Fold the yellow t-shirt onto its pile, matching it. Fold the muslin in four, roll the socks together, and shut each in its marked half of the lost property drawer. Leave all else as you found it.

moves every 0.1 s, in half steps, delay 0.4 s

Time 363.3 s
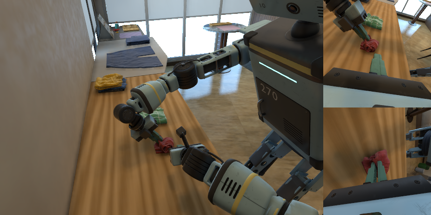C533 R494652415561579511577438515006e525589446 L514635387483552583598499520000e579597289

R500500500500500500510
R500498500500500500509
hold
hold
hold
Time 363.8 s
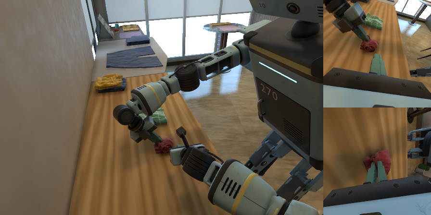C533 R494652415560579512577439515006e526589445 L514635387483552583598499520000e579597289

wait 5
R493498498499500503500
R484494498498500507500
R483486496498500512500
R486480497497500514500
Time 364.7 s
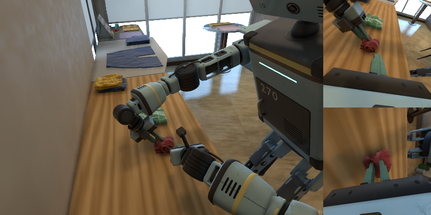C533 R494652415560579512577439515015e525589445 L514635387483552583598499520000e579597289

R491478499497500519500e477472573
R498476501495502521500e479468583
R503474501494504524500
R504472500494504524500
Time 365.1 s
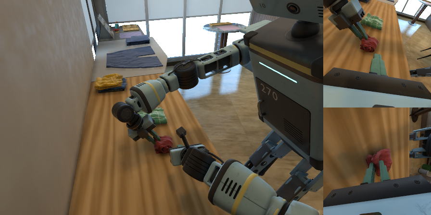C533 R490649414554584511582445516015e523587450 L514635387483552584598499520000e579597289

R504470500495504526500
R506470500496504527500
R509470501496502527500
R514472503495502526500 L500500500498500501500
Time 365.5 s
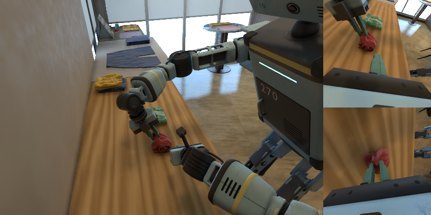C533 R490645414540591508590459516015e520581463 L514635387483552584598499520000e579597289

R515474505495502526500
R517476506495502526500
R517478506495502521500e506476536
R515482505498502516500
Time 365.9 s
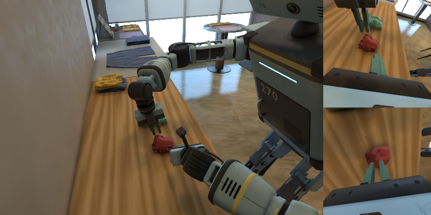C533 R492638414521598504597479515015e520576477 L514635387483553583598499520000e579597289

R508488503499502509500
hold
R500500500500500500500
hold
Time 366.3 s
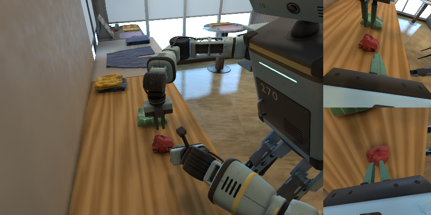C533 R496633416502600500599498513015e521570488 L514635387483553583598500520000e579597289

hold
hold
hold
hold
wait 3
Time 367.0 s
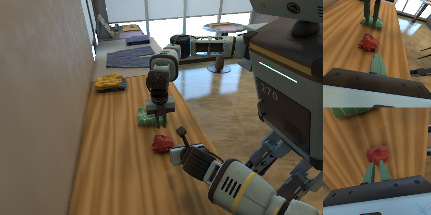C533 R496632416501600500599499513015e521570489 L514635387483553583598500520000e579597289

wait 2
B500499501
B499496503
B497493505
B496490507
B495488509
B494485512
B493482514
B492479515
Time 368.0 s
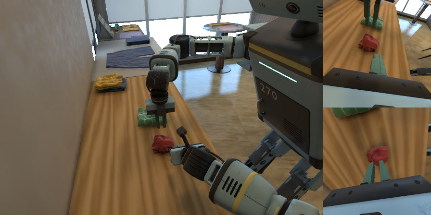C533 R496632416501600500599499514015e521570490 L514635388482553583598500521000e581597292

B492477517
B491475519
L500500500 B490473521
B489470522
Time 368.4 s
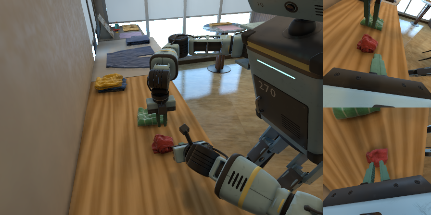C533 R497632419501600500598499518015e519570494 L516635391479553582597500524000e586597298

B488469523
B488467525
B488465526
B487463528
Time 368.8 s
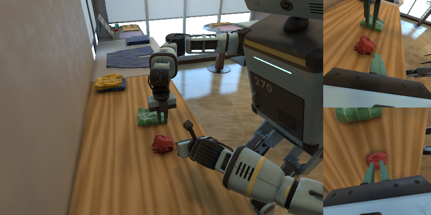C533 R498632423501600500597499524015e515570499 L519635396474553581595500530000e595597308

B486463528
B486462528
B486461529
B486460530
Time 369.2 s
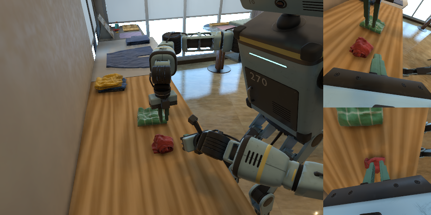C533 R499632428501600500595499530015e511570504 L522635403469553579593500536000e602597317

B486460530
B486460531
B485460531
B485460530
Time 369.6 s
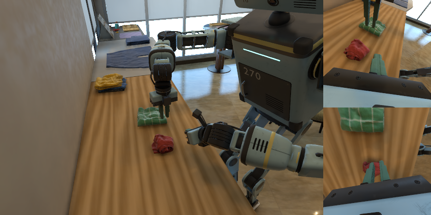C533 R500632435501600500592499539015e504570513 L525635412461553576589500545000e614597337

B486461529
B487462528
B487462528
B487464528
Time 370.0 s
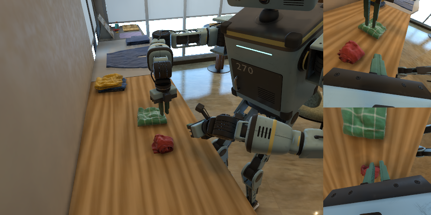C533 R500632440501600500588499547015e498570517 L527635420455553572585500553000e621597350

B487465527
B487466525
B488468524
B489471522
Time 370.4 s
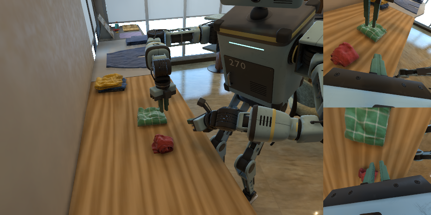C533 R499632447501600500584499555015e489570524 L528635429449553567580500561000e630597372

B490472521
B491474519
B491477518
B492479516
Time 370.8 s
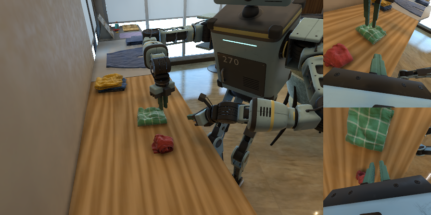C533 R499632452501600500580499560015e484570528 L528635436444553564575500566000e633597383

B493482514
B494484512
B495487509
B496490507
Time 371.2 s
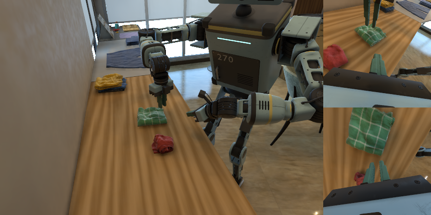C533 R498632456501600500576499565015e479570531 L528635442441553560571500570000e636597396

B497493506
B499496504
hold
hold
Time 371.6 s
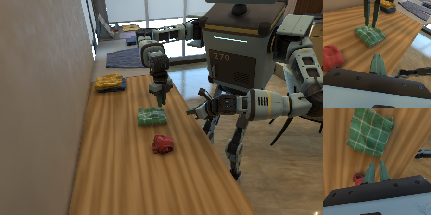C533 R497632459501600500573499568015e475570533 L528635446438553558569500573000e637597403

hold
hold
hold
hold
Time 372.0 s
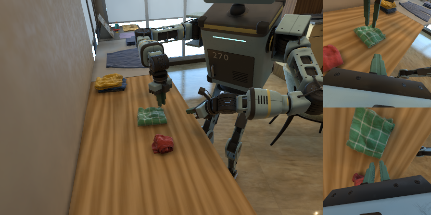C533 R497632459501600500573499569015e474570533 L528635447438553557568500574000e638597405

L502500499500500500536
R498494507500506500500 L512498493495502498500
R495488515500514500500 L526494483488504496500
R490482523500520500500 L544492474480508493500
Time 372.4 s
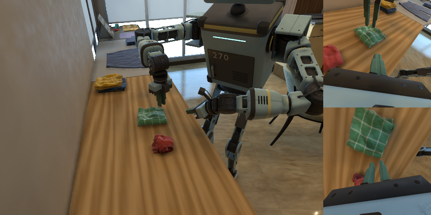C533 R497632459501600500573499569015e474570533 L528635447438553557568500574000e638597405

R488478529500526500500 L554492468475510491500
R486476531500528500500 L558492467474510489500
R486478531500528500500 L558494467472508489500
R487480533500528500500 L555496465472510489500
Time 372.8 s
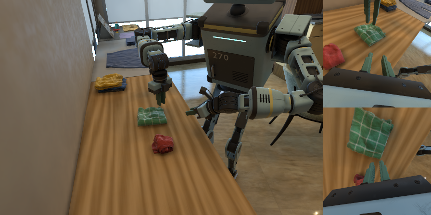C533 R496631461501600500576499565015e474569535 L531634445439556556569502573034e640595404

R487482533500528500500 L553496466472510489500
R486482531501528502500 L552498469474510489500
R486484529501528502500 L550498468474510489500e526466496
R486486531500528500500 L550500468472510489500
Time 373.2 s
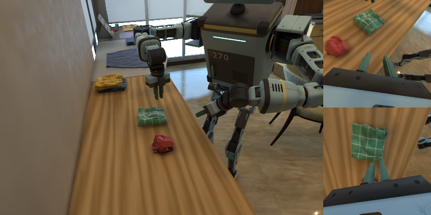C533 R493626468501600500589500546015e471567544 L545632437448572546575512566036e649584401

R485488534500528500500 L550500468471510492500
R484488536500528500500e496488534 L553508466473508496500
R482488537500526500500 L557514460472506500500
R483490539502524499500 L561524459472506505500
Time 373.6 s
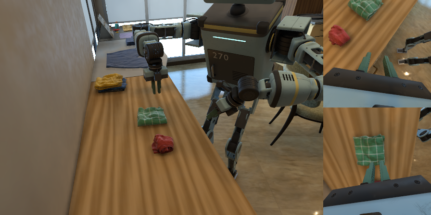C533 R490622475500600500597500526015e469565551 L556632430458584533580518557036e656578401

R483492539502524499500 L561532459472506505500
R480494538500524500500 L557540460472508505500
R480494538500524500500 L553544464472508505500
R482494537500526500500 L545550467472506505500
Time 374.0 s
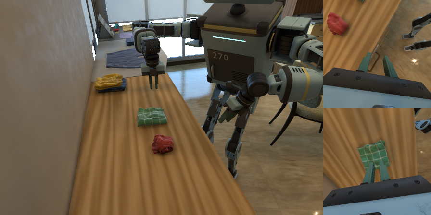C533 R487620482500600499600500508015e468563558 L566634423461590519584526548036e663576401

R483494534500526500500 L536550471472506505500
R485494534500526500500 L524554478476506505500e514512509
R485494534500528500500 L511558483483504505500
R485494532500530500500 L501562487491504504500
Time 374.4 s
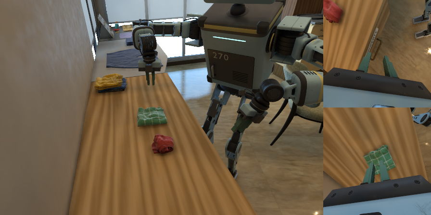C533 R482618492500600500599500487015e468564569 L580643414457590499585540535036e679578406

R486496531502530499500 L498568490496504506500
R488496530502530499500 L496572491498502507500
R491496525500530500500 L495572493498502505500
R494498517500524500500e504496516 L492558497498502505500
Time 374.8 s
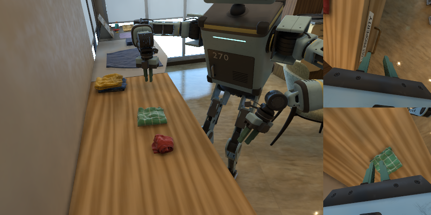C533 R480617498500600500595500470015e469564575 L584654409454588488584548526036e681580408

R496500512500516500500e503492514 L493542498499502503500
R498500505500508500500 L497522499
L499506498
hold
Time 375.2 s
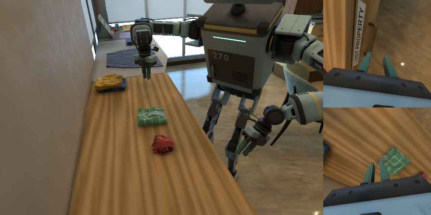C533 R477616504500600500586500449015e470564582 L583669407450586487583552522036e679587408

hold
L491504499501500502493
L481508501499500503500
L470512501499500503496
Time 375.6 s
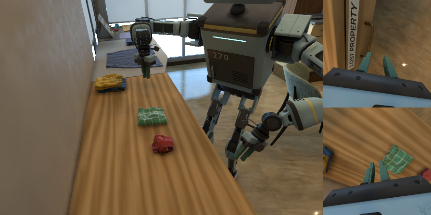C533 R476616506500600500581500442015e470563583 L582675407449585487582553521036e677590408

L465516499500500504500
L461518498498500505500
L461516500498500505500e466518496
L468512500500500504500
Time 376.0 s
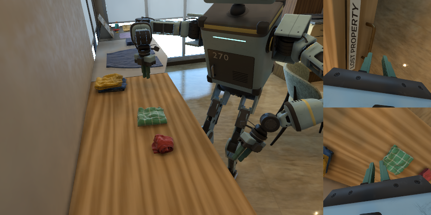C533 R476616506500600500582500442015e470563583 L580676407448584487582554521028e675591408

L478508498
L489506500
L496502501
hold
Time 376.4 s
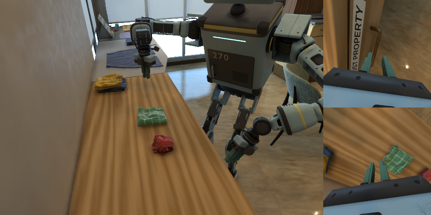C533 R476616506500600500582500442015e470563583 L571680407445582486580557521028e667596407

hold
L500500500500500500497
L497504499
L495508498
L493508498
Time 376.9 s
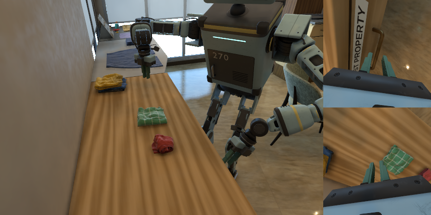C533 R476616506500600500582500442015e470563583 L569680407445582486579557521028e666597407

L493508498
L493508498
L492508497
L492508497
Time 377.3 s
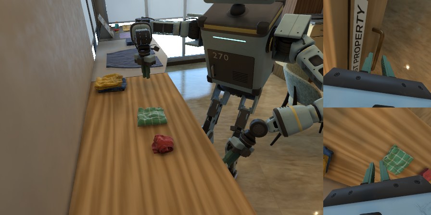C533 R476616506500600500582500442015e470563583 L568682406445582486579557521025e665598407

L491508499
L491508499
L492508497
L495508498
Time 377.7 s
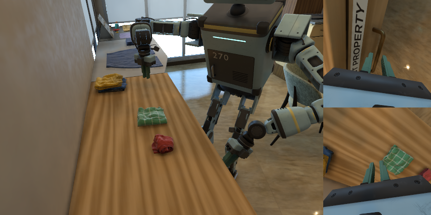C533 R476616506500600500582500442015e470563583 L567684406445582486579557521025e663599407

L496506500
hold
hold
hold
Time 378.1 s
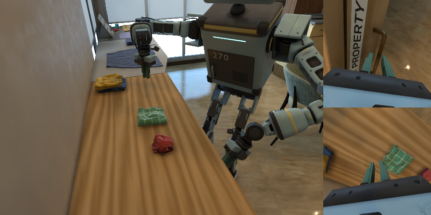C533 R476616506500600500582500442015e470563583 L565685405445582486579557521025e661600407

L500500500498500501475
hold
hold
R500500500 L495496498501500502500
hold
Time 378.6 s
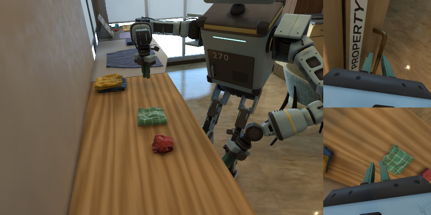C533 R476616506500600500582500442015e470563583 L564686405444582485579558520023e660601408

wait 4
L500496500
L503496501
L507496502
L510496503
L514496503
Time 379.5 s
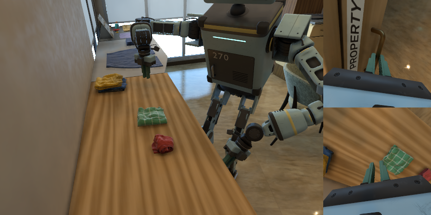C533 R476616506500600500582500442015e470563583 L565686406445582485580557520012e661601408

L521496505
L531496507
L540496510
L543496511
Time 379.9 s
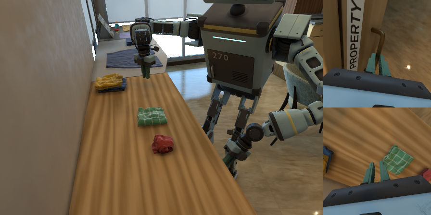C533 R476616506500600500581500442015e470563583 L565686406444582485579558520012e662601408

L543496511
L541496512
L541496512
L542496514
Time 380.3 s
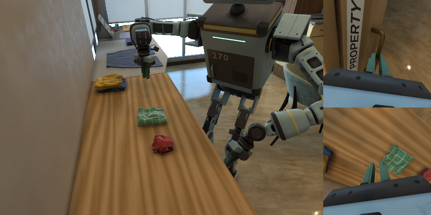C533 R476616506500600500582500442015e470563583 L568686406443581485579559520012e665601409

L539496513
hold
hold
hold
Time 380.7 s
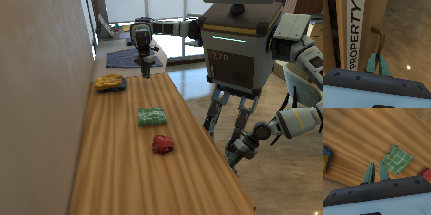C533 R476616506500600500582500442015e470563583 L574686408443581485579559519012e670600410

L514494503
L516490496501500497500
L516484485502502495500
L516474470500506494500
L516466453496506495500
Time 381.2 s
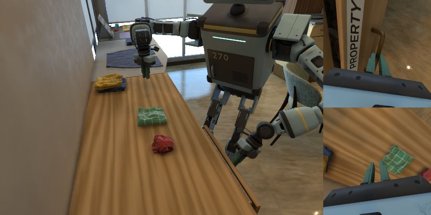C533 R476616506500600500582500442015e470563583 L577686408443581485579559519012e673600410

L514456437491506495500
L506466444492502497500
R497500499 L498506505501498502500
R498498501 L497514525
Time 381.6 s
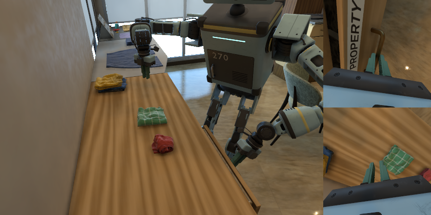C533 R476616506500600500582500442015e470563583 L578686408445583490581556519012e672597409

hold
hold
hold
L504494500500500500525
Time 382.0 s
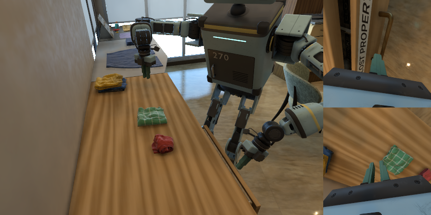C533 R476616506500600500582500442015e470563583 L579682402446583489581555517000e673593408

L510486503
L507488502
L503496501
hold
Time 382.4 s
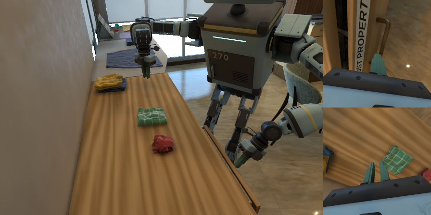C533 R476615506500600500582500442015e470563583 L579681402445583488581556517000e673593408

hold
hold
hold
L506500500496500500500
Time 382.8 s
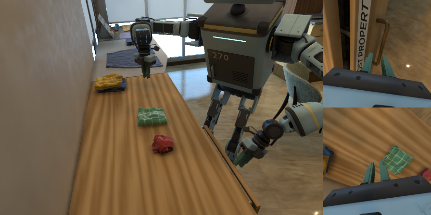C533 R476616506500600500582500442015e470563583 L581679402445583488581556517025e675592408

L513502501494500500500
L522502502490498502500
L529502502487498501500
L531504503487498501500
L529504504486498501500
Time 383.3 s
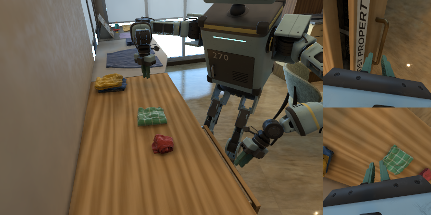C533 R476616506500600500582500442015e470563583 L581679402445583486581556516025e675592408

L523504504487498501500e528518521
L519504503492498501500e531528529
L516504502494498500500e536538537
L518504502494498500500e536544544
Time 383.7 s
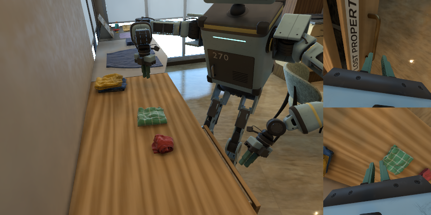C533 R476615506500600500582500442015e470563583 L588680403445580477581558511025e682594412

L516502502492498501500e536546548
L516502498492498501500e531538546
L512502497e517522528
Le506506510
